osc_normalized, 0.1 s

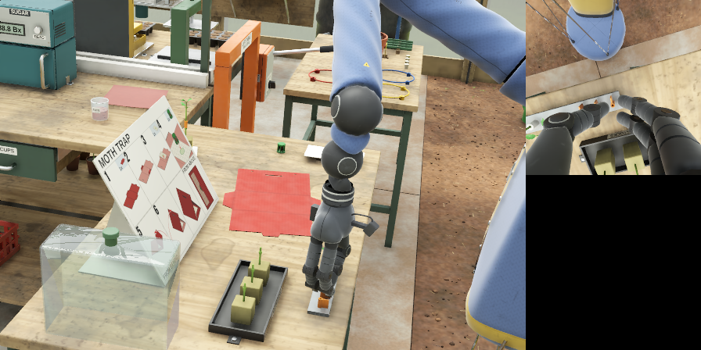R 435 157 74, 0 1 -100, 6 100 1, 12, tips 0 -18 176, 15 16 178, -15 16 178. Base. Camera 2 1352 879, 40 -81 -42, -88 -47 7

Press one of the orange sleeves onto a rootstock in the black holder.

[0.004, 0.001, -0.031, 0.000, 0.001, -0.098, 0.84, 0.000, 0.000, 0.000, 0.000, 0.000, 0.000, 0.000, 0.000, 0.000, 0.000, 0.000, 0.000]
